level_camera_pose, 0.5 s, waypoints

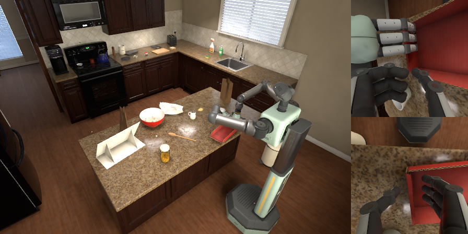R 631 1329 1695, 0 100 0, -71 0 -70, 45, tips 0 -29 145, 23 34 147, 0 34 147, -23 35 147. L 533 1278 1704, 60 72 35, -63 69 -35, 7, tips 0 13 150, 23 -11 108, 0 -11 108, -23 -11 108. Base. Camera 2303, 0 59 81, 100 0 0
R658832674500600500429500430045t500500500i500500500m500500500r500500500 L633819676560572535437569465007t500500500i500500500m500500500r500500500 B500500500

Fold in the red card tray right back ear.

R654823672499599489406495468040t500499500i500494500m500495500r500494500 L631817656556573539440569459000t500487496
